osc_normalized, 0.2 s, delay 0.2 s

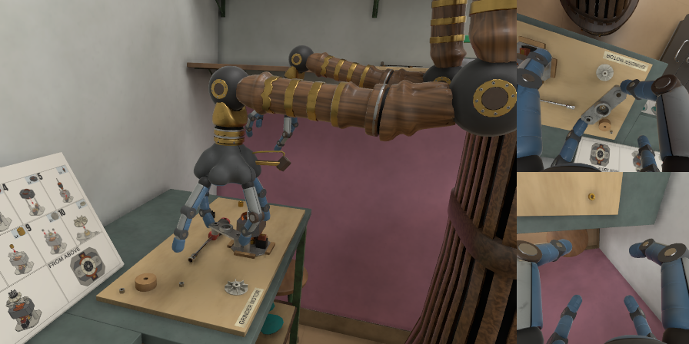R 525 -427 247, 39 -17 -91, 63 -67 39, 133, tips 0 -80 179, 71 0 179, 0 73 179, -71 0 179. L 450 158 149, 1 1 -100, -88 47 -1, 86, tips 0 53 178, 116 0 177, 0 -53 179, -116 0 177. Base. Camera 199 815 471, 26 -93 -27, -96 -29 4

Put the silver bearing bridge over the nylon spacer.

[0.000, 0.000, 0.000, 0.000, 0.000, 0.000, -0.02, 0.000, 0.049, 0.000, -0.046, 0.000, 0.000, 0.000, -0.048, 0.000, 0.046, 0.000, 0.000, 0.005, -0.173, 0.056, 0.008, -0.005, -0.209, 0.27, 0.000, 0.000, 0.000, 0.000, 0.000, 0.000, 0.000, 0.000, 0.000, 0.000, 0.000, 0.000, 0.000, 0.000, 0.000]
